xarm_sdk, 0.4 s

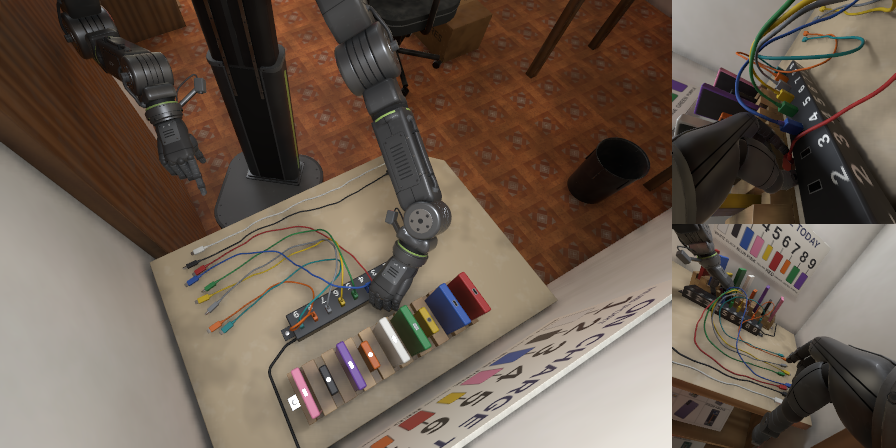R 408 81 142, 18 24 -96, 88 39 26, 60, tips 13 -11 103, 13 88 104, 5 36 63, -9 33 56, -18 33 50. L 575 484 35, 25 16 -96, -78 62 -10, 13, tips 12 -21 105, 13 -57 105, 5 -37 62, -8 -34 55, -18 -33 50. Base. Camera 763 405 759, -42 -6 -90, -16 99 1
right.set_servo_cartesian([408.0, 81.1, 141.5, 164.8, -8.1, 115.8])
right.set_gripper_position(633)
right.move_thumb(12.7, -10.6, 103.2)
right.move_index(12.7, 87.6, 104.3)
right.move_middle(5.0, 36.5, 62.6)
right.move_ring(-8.6, 33.5, 55.8)
right.move_little(-18.0, 32.9, 49.8)
left.set_servo_cartesian([575.4, 483.6, 34.5, -174.2, 16.0, -126.9])
left.set_gripper_position(135)
left.move_thumb(12.5, -21.4, 104.8)
left.move_index(13.1, -56.9, 105.1)
left.move_middle(4.9, -36.8, 62.1)
left.move_ring(-8.2, -33.8, 55.4)
left.move_little(-17.9, -33.2, 50.2)
base.move(0.0, 0.0, 0.0)

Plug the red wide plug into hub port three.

right.set_servo_cartesian([407.5, 81.3, 141.6, 164.7, -8.1, 115.9])
right.set_gripper_position(636)
right.move_thumb(12.5, -10.3, 103.3)
right.move_index(12.6, 89.1, 104.2)
right.move_middle(5.5, 36.8, 62.9)
right.move_ring(-8.7, 33.5, 55.9)
right.move_little(-17.7, 33.0, 49.8)
left.set_servo_cartesian([575.5, 483.4, 34.7, -174.2, 15.9, -126.8])
left.set_gripper_position(50)
left.move_thumb(12.7, -27.9, 104.8)
left.move_index(12.6, -53.4, 105.1)
left.move_middle(4.9, -36.8, 61.3)
left.move_ring(-8.2, -33.8, 54.9)
left.move_little(-17.7, -33.2, 49.5)
base.move(0.0, -0.1, 0.0)
